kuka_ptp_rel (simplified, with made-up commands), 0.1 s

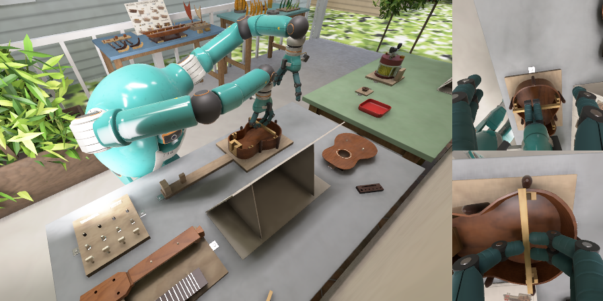R joints 135 -2 -82 53 104 -85 17, 414 258 70, 1 4 -100, 40 91 4, 4, tips 0 -12 129, 12 9 130, -12 9 130. L joints 143 98 -98 101 -69 99 -3, 470 380 198, 0 0 -100, 82 -58 0, 126, tips 0 75 145, 12 -74 147, -12 -74 147. Torso joints 364. Base. Camera 670 -481 646, -37 63 -68, 87 48 -3

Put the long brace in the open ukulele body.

R: GRIP(0.0)
